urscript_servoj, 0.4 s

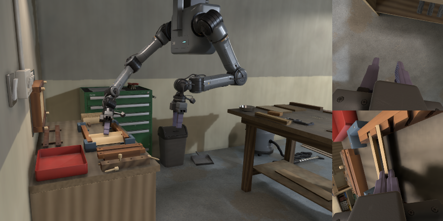R joints 47 15 -91 49 -19 12 121, 547 12 46, 26 68 -68, -2 -70 -71, 5. L joints -39 1 6 128 -22 -83 16, 227 260 126, 11 3 -99, -4 -100 -4, 35. Torso joints 630. Base. Camera 819 1388 458, -42 -89 -20, -91 42 2
servoj([0.8215, 0.2628, -1.5892, 0.8574, -0.3233, 0.2067, 2.1116]) # right
rq_move(242) # right
servoj([-0.6875, 0.0108, 0.1050, 2.2422, -0.3826, -1.4401, 0.2738]) # left
rq_move(161) # left
set_torso([0.630])
set_base([0.000, 0.000, 0.0000])

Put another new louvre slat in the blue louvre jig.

servoj([0.8099, 0.2108, -1.5911, 0.7818, -0.3146, 0.2259, 2.1009]) # right
rq_move(255) # right
servoj([-0.6873, 0.0091, 0.1062, 2.2421, -0.3832, -1.4400, 0.2723]) # left
set_base([0.000, 0.000, 0.0001])
